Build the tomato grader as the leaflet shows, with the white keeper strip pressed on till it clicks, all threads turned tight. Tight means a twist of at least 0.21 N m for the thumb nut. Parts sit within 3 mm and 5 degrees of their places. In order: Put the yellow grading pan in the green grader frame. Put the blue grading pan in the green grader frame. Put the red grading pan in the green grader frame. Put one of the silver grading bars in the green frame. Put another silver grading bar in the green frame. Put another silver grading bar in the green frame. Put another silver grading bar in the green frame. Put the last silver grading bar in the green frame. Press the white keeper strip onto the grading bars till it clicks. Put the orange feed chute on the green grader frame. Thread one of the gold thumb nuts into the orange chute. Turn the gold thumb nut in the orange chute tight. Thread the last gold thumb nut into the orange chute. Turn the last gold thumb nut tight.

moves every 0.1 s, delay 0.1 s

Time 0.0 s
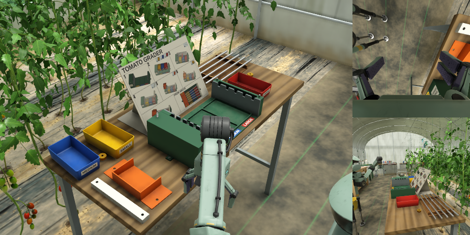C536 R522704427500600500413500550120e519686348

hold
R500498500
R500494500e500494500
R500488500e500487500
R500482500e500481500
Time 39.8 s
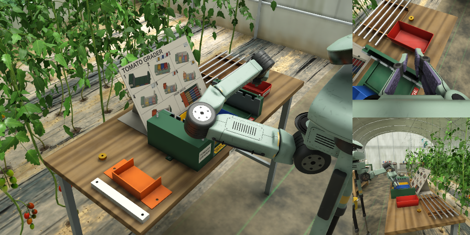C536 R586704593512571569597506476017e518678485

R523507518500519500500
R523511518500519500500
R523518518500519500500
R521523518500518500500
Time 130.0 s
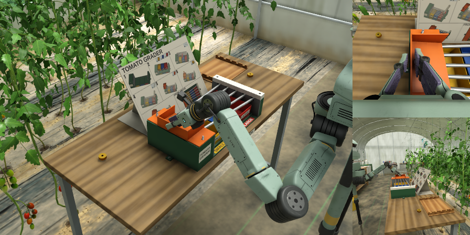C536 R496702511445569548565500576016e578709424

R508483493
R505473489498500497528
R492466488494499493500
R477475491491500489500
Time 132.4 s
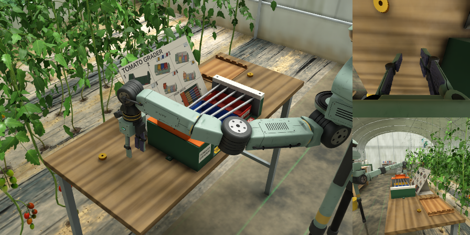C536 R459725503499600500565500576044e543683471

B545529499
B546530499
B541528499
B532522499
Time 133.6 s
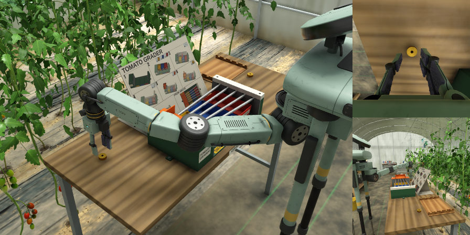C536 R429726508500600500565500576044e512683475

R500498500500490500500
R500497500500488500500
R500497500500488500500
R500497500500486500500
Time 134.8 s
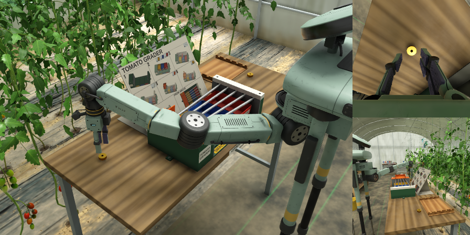C536 R429722508500600500506500600044e511681476

R499502500500482500500
R499504500500482500500
R500504500500483500500
R501506500500485500500
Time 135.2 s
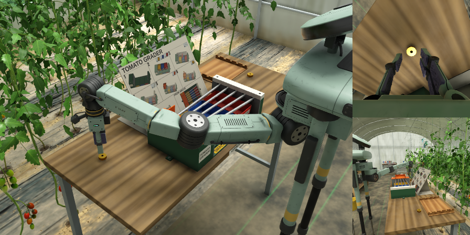C536 R429723508500600500480500598044e511682476

R500506500500489500500
R500505500500494500500
R500501500500498500500
hold
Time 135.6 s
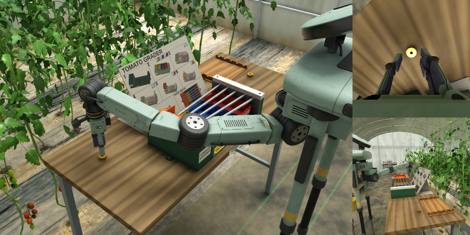C536 R429726508500600500467500594044e511683476

hold
R500508501
R501517501
R501521501
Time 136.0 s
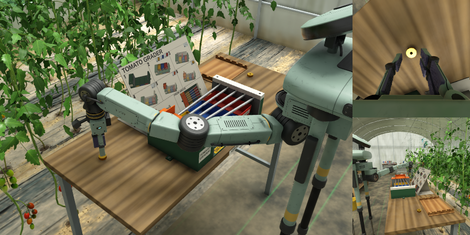C536 R429727508500600500466500594044e511684475

R500519501
R500514500
R500510499
R500505499
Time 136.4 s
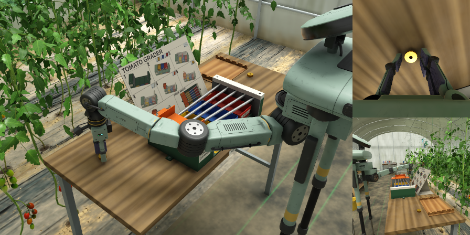C536 R429735508500600500467500594044e511688474

hold
hold
R500499500500500500460
R500500500500500500460
R500500500500500500460
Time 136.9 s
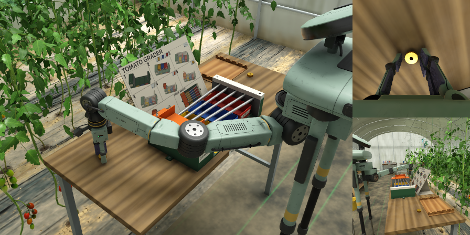C536 R429735508500600500467500594042e511688473

R500500500500500500461
hold
hold
hold
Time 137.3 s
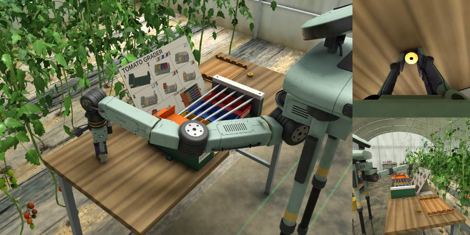C536 R429735508500600500467500594028e511688473

hold
hold
hold
R503488502500498500500
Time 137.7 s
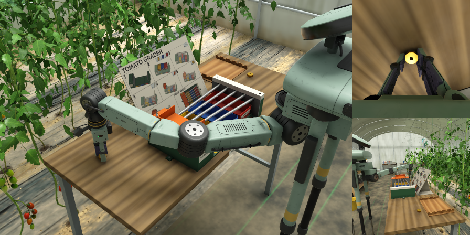C536 R429735508500600500467500594028e511688473

R508475504500495500500
R518468510500490500500
R527469515500484500500
R530473517500481500500e510479483
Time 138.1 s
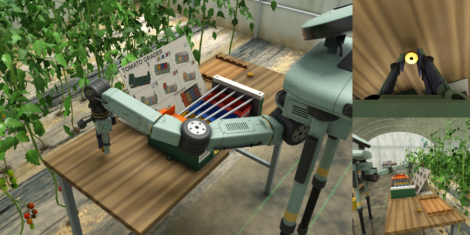C536 R434726511499600500457500590028e513685471

R530476516500481499500e511472486
R528478516501480499500e509476490
R526480515501480499500
R524482514500481499500
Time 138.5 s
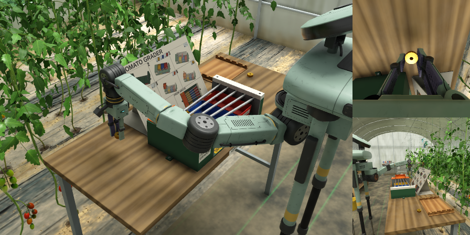C536 R447716518499600500433499574028e517675464

R524481513500481499500
R524481513501481499500
R524481513501481499500
R524481514500481499500
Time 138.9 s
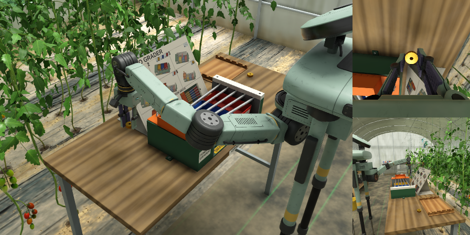C536 R457708523500600500415499553028e519670462

R525480514500480500500
R527479515500480500500
R528477515500481499500
R530477517500482499500
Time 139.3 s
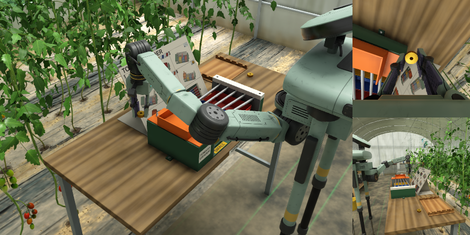C536 R468699529499600500404499526028e522664461

R530479517500483499500
R525488514500488500500
R518497510500493500500
R509501505
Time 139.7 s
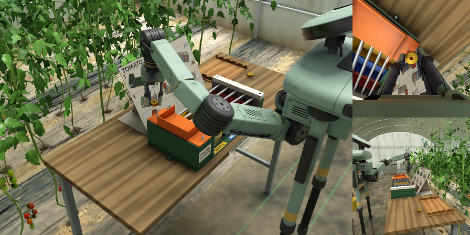C536 R480692535499600499400499506028e525657462

hold
R500500500
hold
R500502500
R500507500
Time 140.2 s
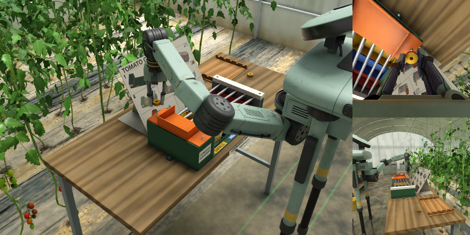C536 R481692536500600500400500504028e525656461

R500514501501500499500
R500517501
R500516500
R500512500
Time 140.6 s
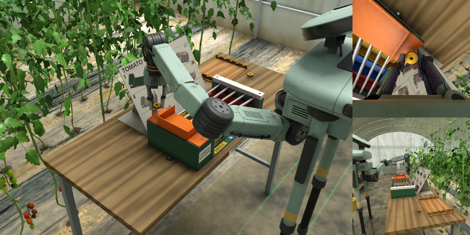C536 R481697536501600500400501504028e525659460

R500508500
R500504500
R500501500
R500500500
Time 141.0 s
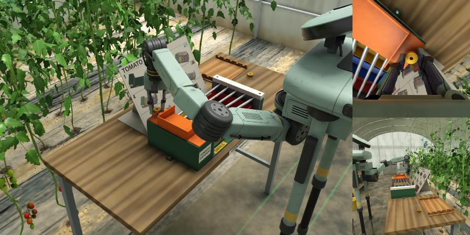C536 R481701536501600500400500504028e524660460

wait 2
R500501500
R500503500
R500504500
R500503499499500501500
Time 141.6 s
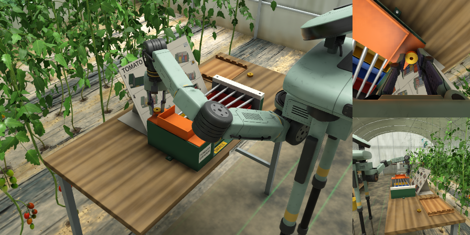C536 R481702536500600500400500504028e524661459

R500503499e498504499
R500503500500500500500e498505499
R500504500
R500504500
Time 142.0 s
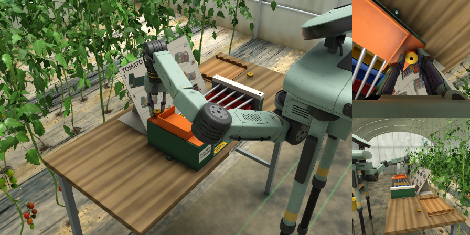C536 R481704536500600500400500504028e524662459

hold
R500501500
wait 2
R500501500500523500504
R500501500500547500500
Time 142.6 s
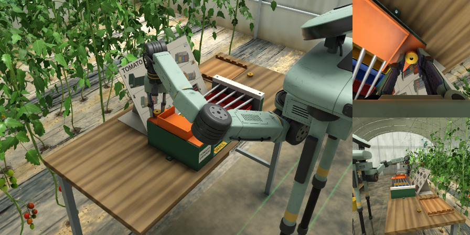C536 R481704536500600500400500504028e524662459

R500501500500558500500
R500501500500558500500e499503500
R499501500500559500500
R499501500500559500500e500499500
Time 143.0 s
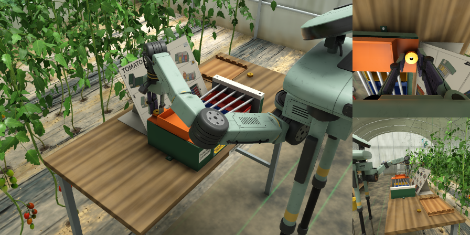C536 R481704536500600500429500570028e522666459

R499501500500559500500e500499500
R499501500500557500500
R499501500500558500500e500499501
R499501501500558500500
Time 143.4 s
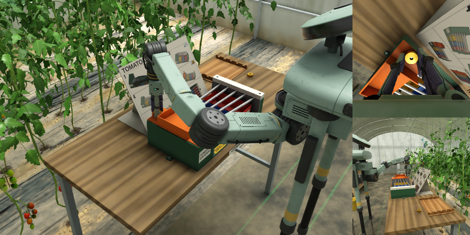C536 R481704536500600500506500600028e522667459

R500501501500559500500e500500500
R500501501500559500500e501498500
R500501501500559500500
R500501501500558500500e501499499
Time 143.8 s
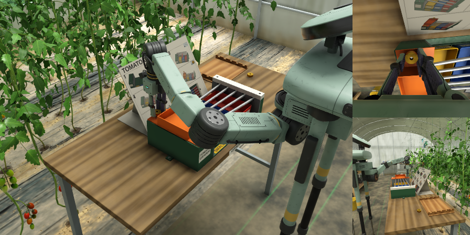C536 R481704536500600500579500561028e522666459

R500501501500557500500e501498499
R500501501500559500500e500500500
R500502501500558500500e500500500
R500502501500558500500
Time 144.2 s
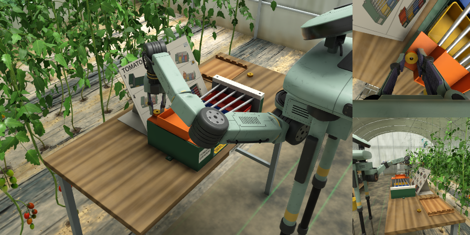C536 R481704536500600500598500482028e522666459

R500502501500558500500e500500500
R500502501500558500500e501499499
R500502500500558500500e499503500
R500502500500559500500e501499499
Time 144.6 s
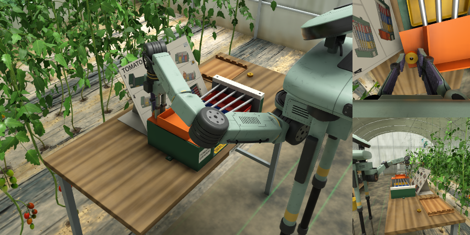C536 R481704536500600500552500414028e522666459

R500502500500559500500
R500502500500558500500e498504501
R500502500500557500500e501499499
R500502500500554500510
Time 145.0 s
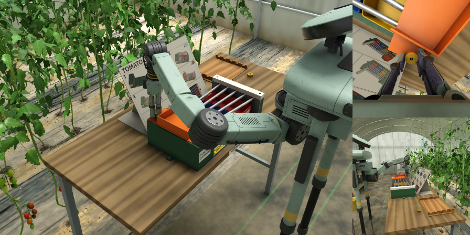C536 R481704536500600500470500405028e522667459

R500502500500535500505
R499501501500510500500
R499499500500480500500
R500499500500456500500
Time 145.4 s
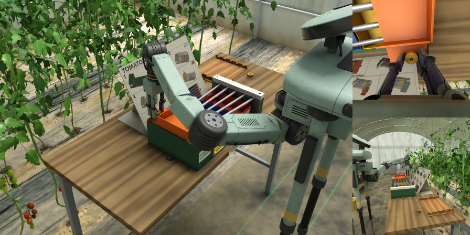C536 R481705537500600500427500431033e521668459

R500500500500446500500e507482500
R500500500500443500500
R500500500500443500500
R500500500500444500500
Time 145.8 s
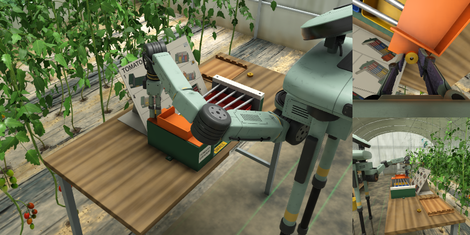C536 R481705537500600500491500400033e524662459

R500500500500444500500e504492500
R500500500500444500500e502496500
R500500500500444500500e500501499
R500500500500444500500e500501499
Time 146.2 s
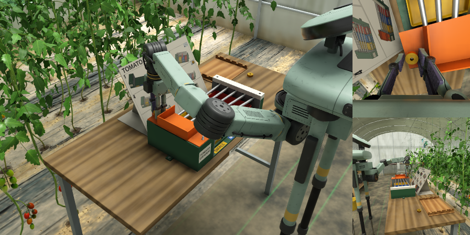C536 R481705537500600500567500426033e526658460

R500500500500443500500e501499499
R500500500500443500500e500501499
R500500500500444501500e501500499
R500500500500444500500e499504499
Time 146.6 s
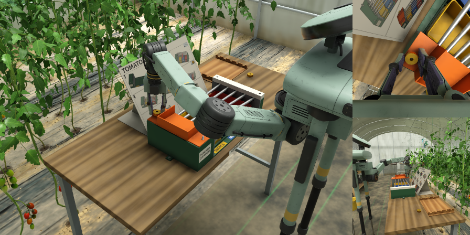C536 R481705537500600500600500498033e526658459

R500500500500444500500
R500500500500443500500e500500500
R500500500500443500500e501499500
R500500500500444500500e498505499
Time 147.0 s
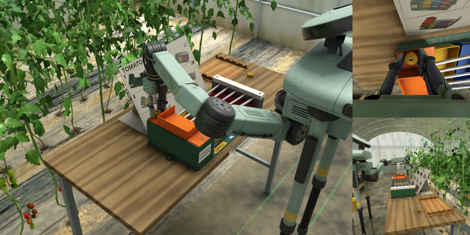C536 R481705537500600500569500572033e526657459

R500500499500444500500
R500500500500443500500e500500500
R500500500500443500500e500500500
R500500501500443500500e500500500
